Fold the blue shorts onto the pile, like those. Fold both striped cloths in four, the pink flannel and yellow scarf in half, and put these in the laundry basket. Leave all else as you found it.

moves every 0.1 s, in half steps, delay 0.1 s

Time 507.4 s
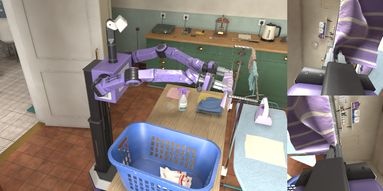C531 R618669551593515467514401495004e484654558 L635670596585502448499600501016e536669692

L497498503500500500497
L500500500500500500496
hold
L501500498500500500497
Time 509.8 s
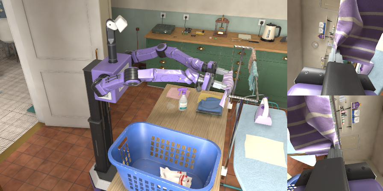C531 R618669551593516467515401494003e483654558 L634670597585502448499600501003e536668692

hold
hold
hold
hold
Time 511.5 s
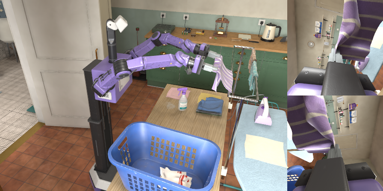C531 R601644558593517467516401494002e468640556 L617644603584515448486599506003e526647703

R434528542505500518500 L433528544506500520500e485486561
R446570541507500523500e470492488 L448570542509500524500e493498558
R458600538510500527500e484498488 L458598538508500526500e497504554
R470612532509500524500e497502492 L472614533509500524500e502512543
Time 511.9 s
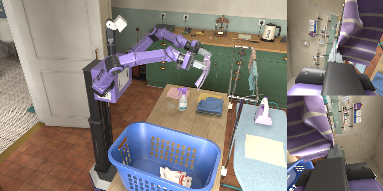C531 R586649567590529468527404491002e458635554 L602649613581528449473596510003e523643717

R480612528509500524500e508506497 L480612528509500524500e507516532
R486610525508500521500e517510501 L488610525508500521500e511520523
R492610523508500521500e523512502 L492610523508500521500e514522517
R493610519507500519500e527514504 L495612520507500519500e516524514
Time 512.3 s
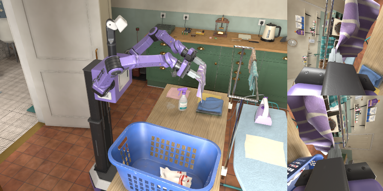C531 R583667572586541470539409486002e460636554 L599667617577540450462591514003e524646722

R496612518507500519500e530516503 L496612518507500519500e517526510
R496612518507500519500e533518504 L497612516507500519500e519528507
R496612518507500519500e538522504 L497612516507500519500e518528504
R497610516507500519500e538524504 L497612516507500519500e519528502
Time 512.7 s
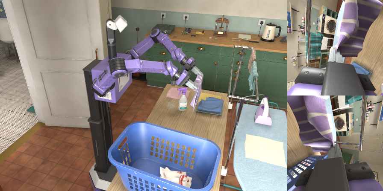C531 R582688576580553472550415482002e465639554 L598688621572551452451585518003e527651724

R498608514507500519500e540528505 L499610517507500519500e518530499
R500606515505500518500e539530507 L498606514507500519500e519530498
R498604514506500516500e539532507 L498604514505500518500e518532495
R498600514505500513500e539532507 L498600514505500513500e518532495
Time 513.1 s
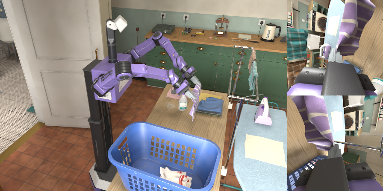C531 R581709579573563474559422479002e473644555 L598709624565561455441578522003e530656724

R497598512506500511500e537534506 L499598513504500511500e518534495
R497594512504500511500e536534508 L497596512504500511500e519534493
R497592512503500508500e536536508 L498592510504500511500e517536492
R498590510503500508500 L499590511503500508500
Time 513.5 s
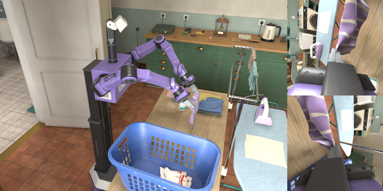C531 R581728581568569476565428476002e480650557 L597727626560568457435572524003e534662723

R499590511503498508500 L499588511503500508500
R499586511503498508500 L498586510503500508500
R498584510503500508500e531544510 L498584510503500508500
R498582508503500508500e530548507 L498584510503500508500
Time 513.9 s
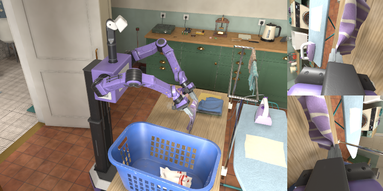C531 R581747583564574477569432475002e488659560 L597746628555572458431567525003e537671720

R498578508503500508500e527546508 L498578508503500508500
R499552506e517530506 L499552506
R498524504
hold
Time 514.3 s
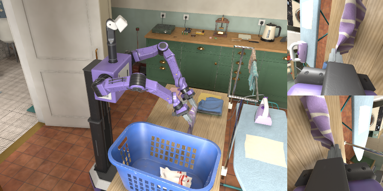C531 R581759584560577478572436474002e491666561 L597759630552575459428564526003e539675719

L497498501
hold
hold
hold
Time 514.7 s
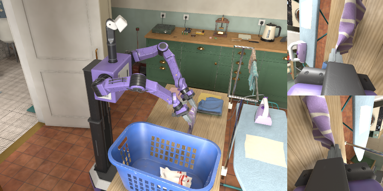C531 R581759585561577478572436474002e491666561 L597759630552575460428564526003e539676719

hold
hold
hold
hold
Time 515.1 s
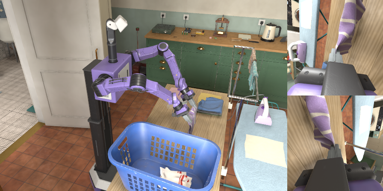C531 R581759585561577478572436474002e491666561 L597759630552575460428564526003e539676719

hold
hold
hold
Le501518512
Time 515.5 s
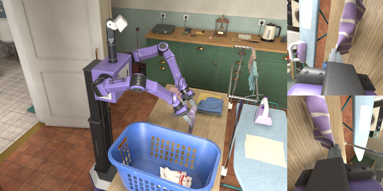C531 R581759585561577478572436474002e491666561 L597759630552575460428564526003e539675719

L498500499e503544528
Le503560532
Le501566531
Re500500500 L502500501e497568530
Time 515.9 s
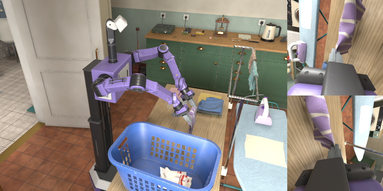C531 R581759585561577479572436474002e491666561 L597759630552575460428564526003e539682722

Re500498500 Le495568526
Le493570519
Le491566520
R498510499 L499510502
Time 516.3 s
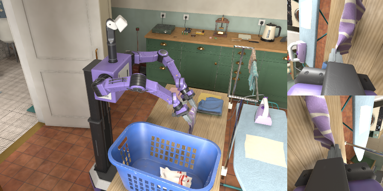C531 R581759585561577478572436474002e491666561 L597759630552575460428564527003e539694727

R498528499 L500528504
R496542498 L498540504
R494550499 L496550505e496524500
R488548501 L490550507e494526504
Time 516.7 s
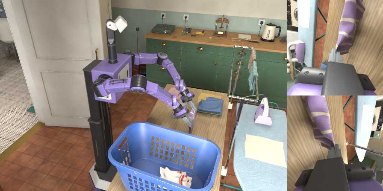C531 R580766584560577478572436474002e493670561 L597765631552575460428564526003e538702728

R481546507 L481548509
R468546512 L470546513
R456544515 L457544517
R449546516 L450546519
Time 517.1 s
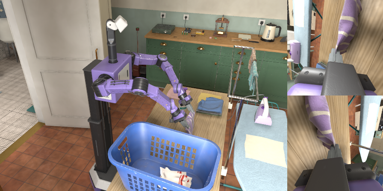C531 R575775586561577478572436474002e494673562 L592774633552575460428564526003e536706730

R446546517e502524490 L445546519
R445548519 L445548519
R445548519 L445548519e480532524
R445548519499500497500 L447548520499500497500e480532524
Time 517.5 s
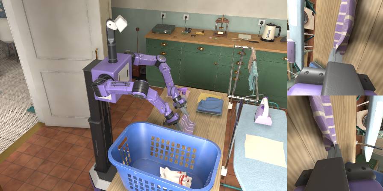C531 R565783590561577479572436474002e495678560 L582783636552575460428564526003e533711734

R447546520 L447546520e479534521
R447544520 L447544520499500497500e480530519
R450540519 L448542518e481526518
R450538519499500497500 L450538517499500497500e482524516
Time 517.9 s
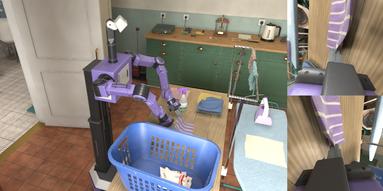C531 R555792593562576478571435475002e496684560 L572792640553574459429566526003e530717738

R450536517 L452534518499500497500
R453532516499500497500 L453532516499500497500
R456528515499500497500 L455530517499500497500
R460526515499500497500 L458526514499500497500
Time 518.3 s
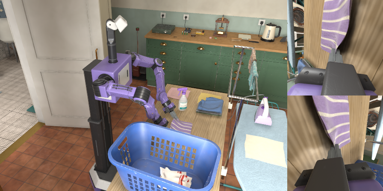C531 R546798596563574478570433475002e497689561 L563798643555573459430567525003e526720741

R468520512 L466520511e478524514
R472518509 L471516502498502499500e450556523
R477512507 L479514508498500499500e429572529
R487508505 L489508510e443552522
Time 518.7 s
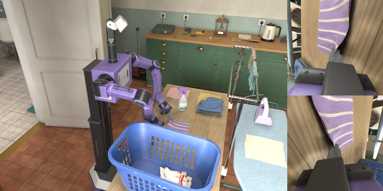C531 R541802598564574477569432475002e497693562 L557801644555572458431568525003e519729745

R495502502499500497500 L498502510501498498500
hold
R500500500500500500500
R502500501
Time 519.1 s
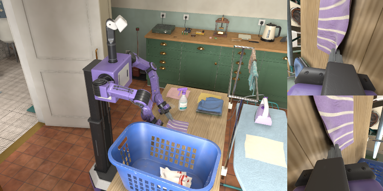C531 R540802598564573477569432475002e497694562 L557802646556572458431568525003e515732746

hold
L500500500
hold
hold
R501500503 L498500495500502500500
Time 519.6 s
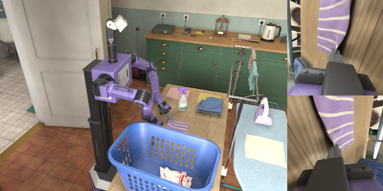C531 R540802599564573477569432475002e497694562 L557802646556572458431568525003e515732746

R502500505500498500500 L497500492
R503500508 L496500489
R502500510 L496500489500502500500
R504500511500498500500 L497500488
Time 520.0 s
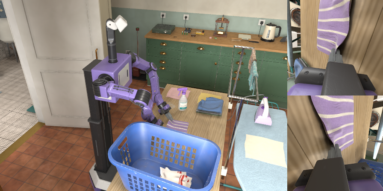C531 R541802600564573478569432476002e497694563 L557802644556572458431568525003e516732745

R503500512 L495500487500502500500
R505500513500498500500 L495500487500502500500
R505502513500498500500 L493500486
R505502513500496500500 L494500484500504500500
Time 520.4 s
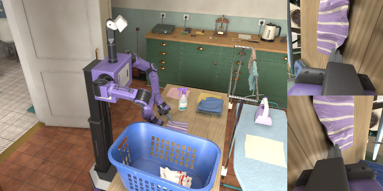C531 R541802602565573478569432477002e498694565 L556802642555572457432568526003e516733743

R504500515 L494502484
R504500515 L496502485
R505500513500498500500 L495502487500502500500
R504500511 L495500487
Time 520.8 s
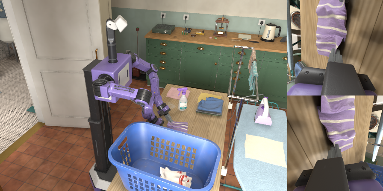C531 R542802605565573479570432478002e499695567 L555802639555572456432568527003e517734741

R504500511 L494500489500502500500
R502502510502498501500 L496500489
R502502510 L497500492499502502500
R502500505500498500500 L498500495e496506498
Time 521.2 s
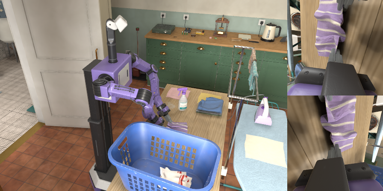C531 R543802607565573480570432478002e499695568 L554802637554571456433568528003e517735740

hold
hold
R500500500
hold
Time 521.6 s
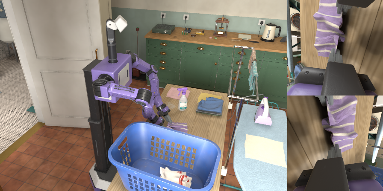C531 R543802607565573480570432479002e499695568 L554802636553572455432568528003e517735740

hold
R497500497 L500500504
R496500494 L500500509
R494500489500502500500 L502502514500498500500
R491500487 L503502517
R490500484500504500500e494504484 L504500520500496500500
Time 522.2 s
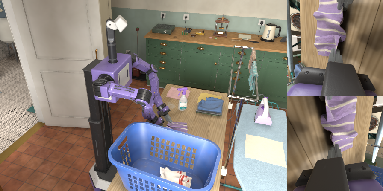C531 R542802605565573480570432479002e499695567 L554802639554571455432568528003e516734742

R489500482 L501500518e487504514
R490500480500504500500 L499498513e450536517
R489500482500504500500 L501500518500496500500e410564518
R488500483 L504500524e395568513
